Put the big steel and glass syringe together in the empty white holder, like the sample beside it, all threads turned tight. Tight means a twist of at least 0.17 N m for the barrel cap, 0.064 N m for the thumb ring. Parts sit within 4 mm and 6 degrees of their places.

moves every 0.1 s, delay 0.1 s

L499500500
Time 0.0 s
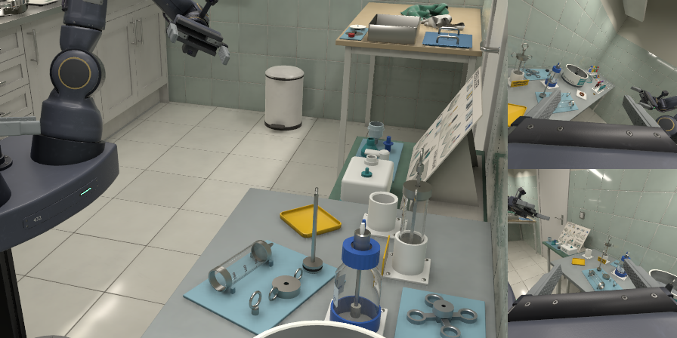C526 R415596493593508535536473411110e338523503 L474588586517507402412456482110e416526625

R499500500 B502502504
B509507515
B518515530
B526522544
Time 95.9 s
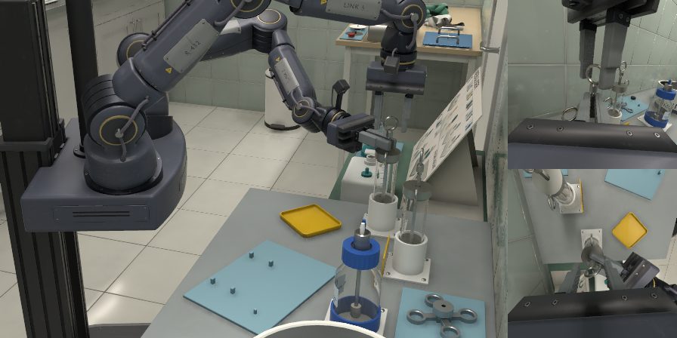C526 R571620552500600500401500516041e496547535 L573628551564500423423500436007e511594662

R499500501500443499500
R499499501500443500500
R499499500500443500500
R499500500500446500500
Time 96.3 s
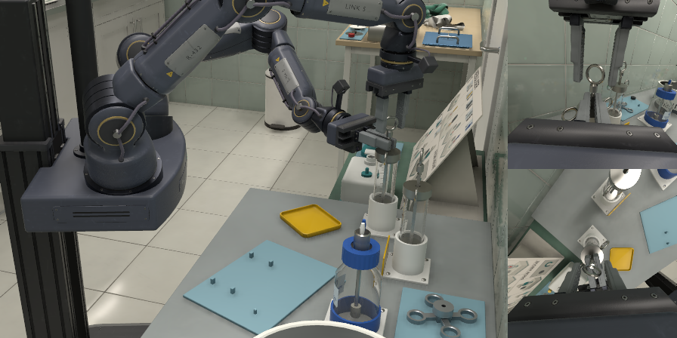C526 R571620553500600500421500439041e497548531 L573628551564500423423500436007e511594662

R499500500500452500500
R499499500500463500500
R499499500500479500500
R498499500500492500500
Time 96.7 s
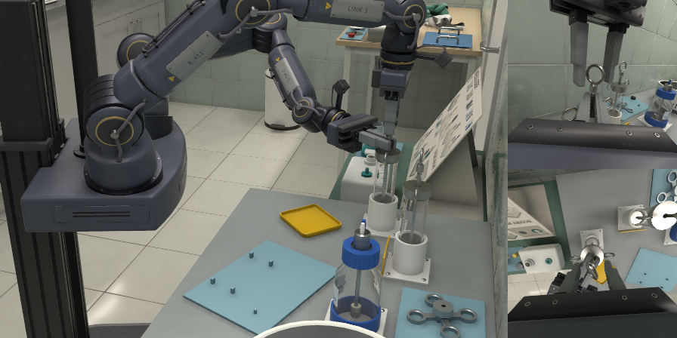C526 R572620552500600500472500404041e498549528 L573628551564500423423500436007e511594662

hold
R499499500500500499460
hold
hold
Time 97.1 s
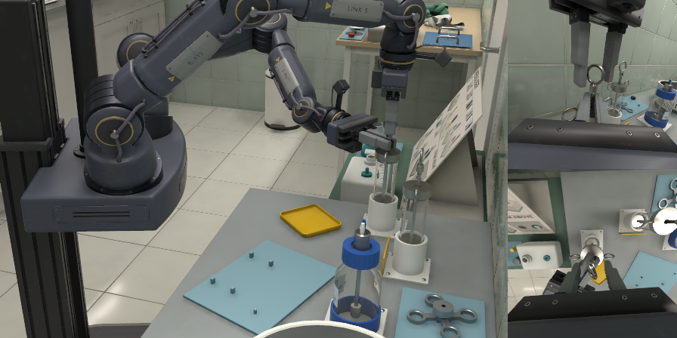C526 R571620552500600500475500403041e498549527 L573628551564500423423500436007e511594662

hold
hold
hold
hold
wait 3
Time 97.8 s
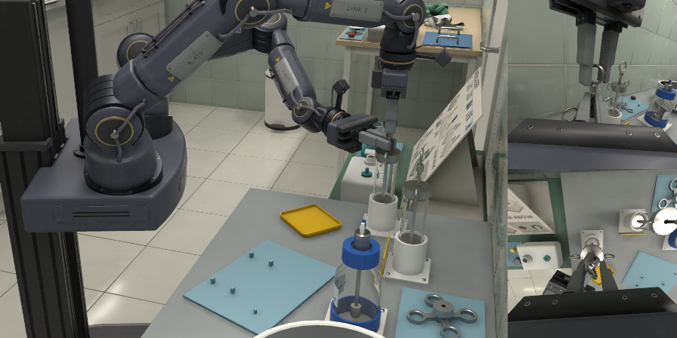C526 R571620552500600500475500403017e498549527 L573628551564500423423500436007e511594662

hold
hold
hold
hold
R498499500500514500500
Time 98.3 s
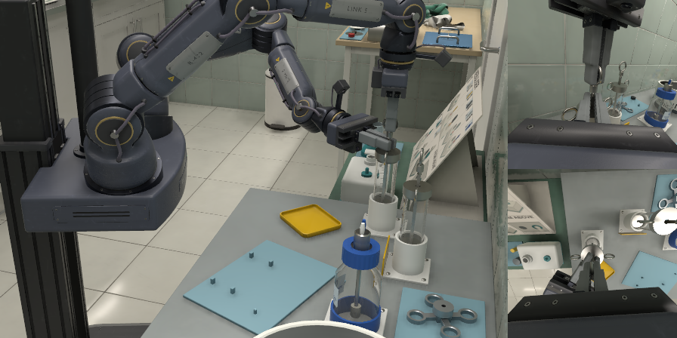C526 R572620552500600500475500403004e498549527 L573628551564500423423500436007e511594662

R498499500500530500500
R499499500500543500500
R499500500500551501500
R499500500500555500500
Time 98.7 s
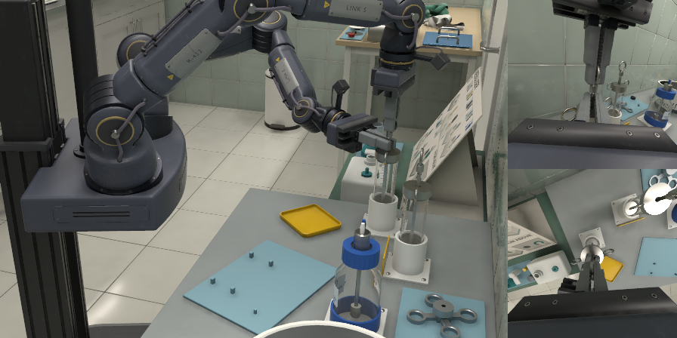C526 R571620552500600500442500419004e497548529 L573628551564500423423500436007e511594662

R498500500500558500500
R498500500500556500500
R499500500500558500500
R499500500500557500500
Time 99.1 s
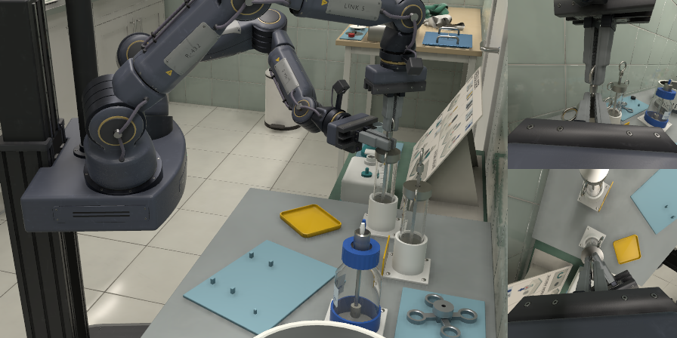C526 R571620552500600500401500486004e496547533 L573628551564500423423500436007e511594662

R499500500500558500500
R499500500500556500500
R499500500500557500500e499499515
R499500500500558500500
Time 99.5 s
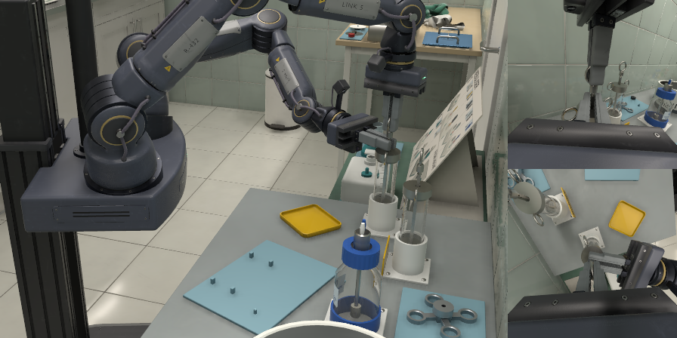C526 R571620552500600500422500563004e496546537 L573628551564500423423500436007e511594662

R499500500500557500500
R499500500500556500500
R499500500500557500500
R499500500499556500500
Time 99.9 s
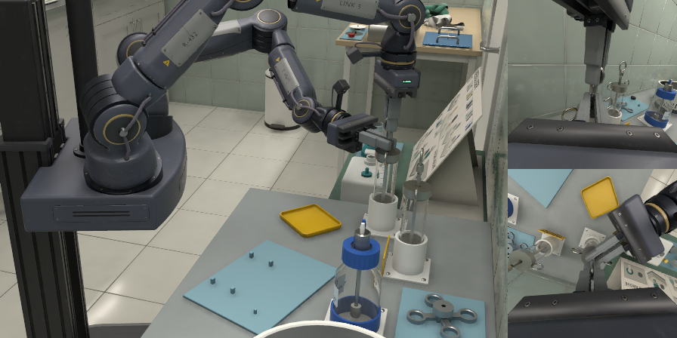C526 R571620552500600500495500600004e495546543 L573628551564500423423500436007e511594662

R499500500499556500500
R499500499500556500500
R499500499500556499500
R499500499499557500500
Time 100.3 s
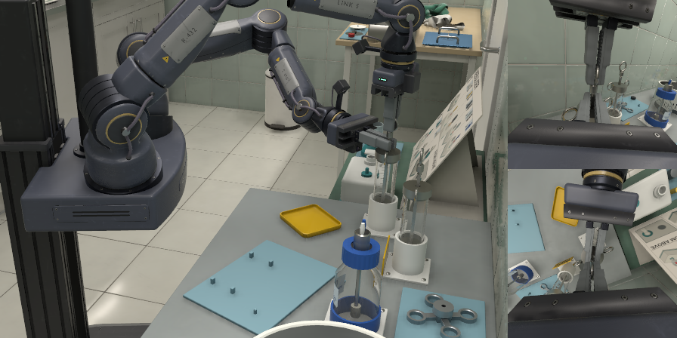C526 R571620553500600501569500572004e494546548 L573628551564500423423500436007e511594662

R499500500499556500500
R499500499499557500500e501506517
R499500499499556500500
R499500499499557500500
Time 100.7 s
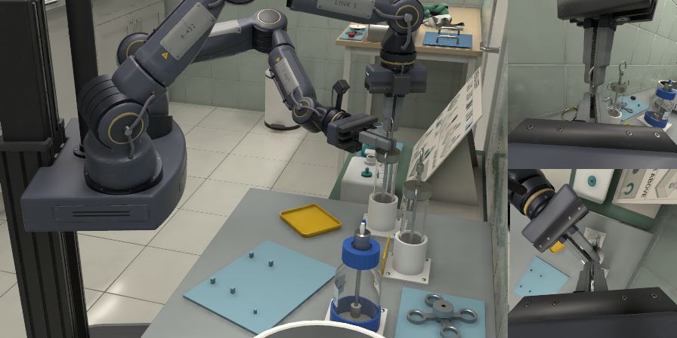C526 R571620553500600501600500498004e494547553 L573628551564500423423500436007e511594662

R499500499499557500500
R498500499499557500500
R498500499499555500500
R498500500500547500500
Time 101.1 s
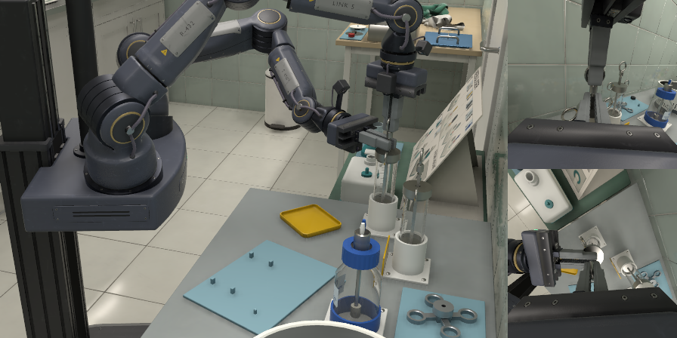C526 R572620552500600500566500425004e494549559 L573628551564500423423500436007e511594662

R499500500500537500537
R499500500500522500500
hold
R499499500500501500500
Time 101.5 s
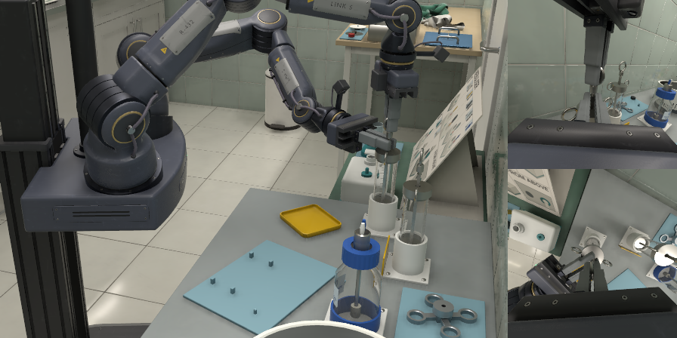C526 R571620553500600500518500402005e494550562 L573628551564500423423500436007e511594662

R499499500
hold
hold
hold
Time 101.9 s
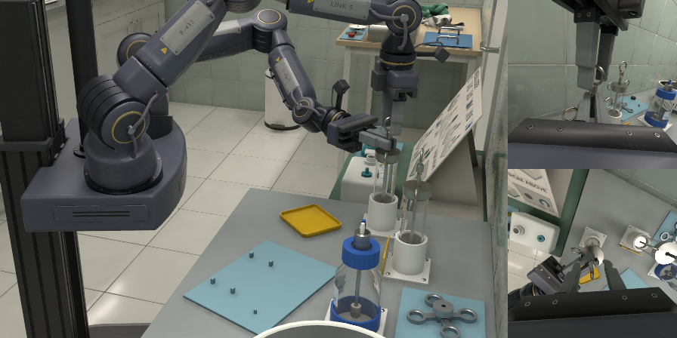C526 R572620553500600500517500401041e494550562 L573628551564500423423500436007e511594662

R498499500500486500500
R498499500500471500500
R499499499500457500500
R499499499500448500500e502499491
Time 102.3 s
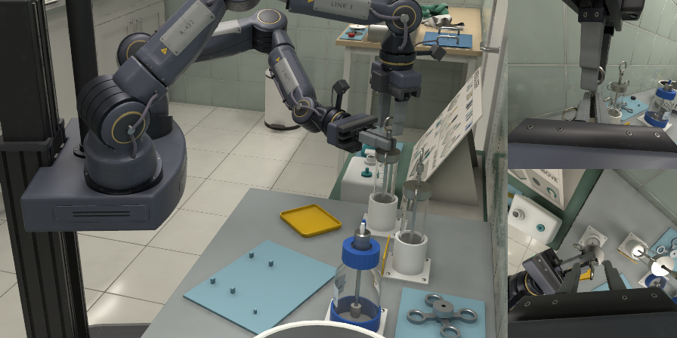C526 R571620552500600500543500410041e494549561 L573628551564500423423500436007e511594662

R499499500500443500500
R499499500500443500500
R499499500500444500500
R498499500500443500500
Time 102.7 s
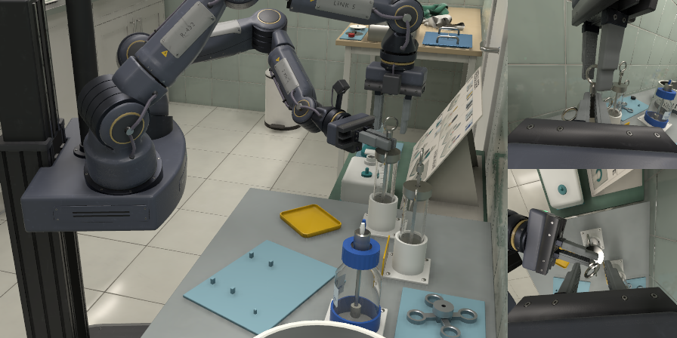C526 R572620552500600500595500469041e494548556 L573628551564500423423500436007e511594662

R498499500500444500500
R499499500500443500500
R499499500501444500500
R499499500501444500500
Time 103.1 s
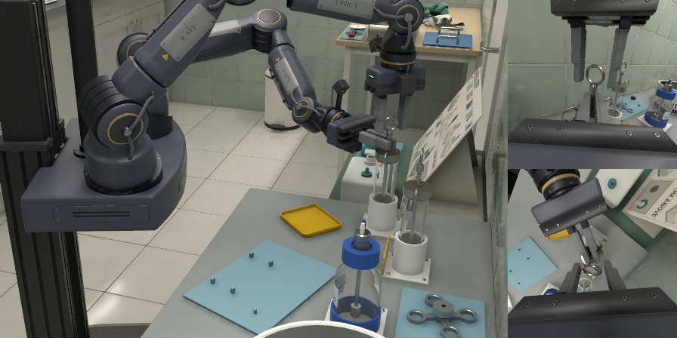C526 R571620553500600500588500548041e494546551 L573628551564500423423500436007e511594662

R499499499500443500500
R498500500500444500500
R498499500500444500500
R499499500500444500500e502501491
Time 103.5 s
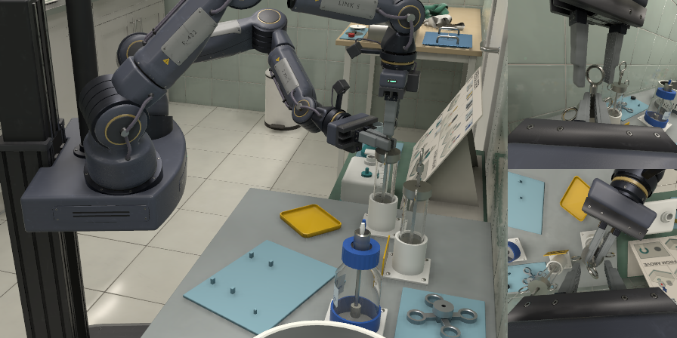C526 R571620552500600500524500597041e495546545 L573628551564500423423500436007e511594662

R499499500500443500500
R499500500500443500500
R499500500500442500500
R499499500500442500500
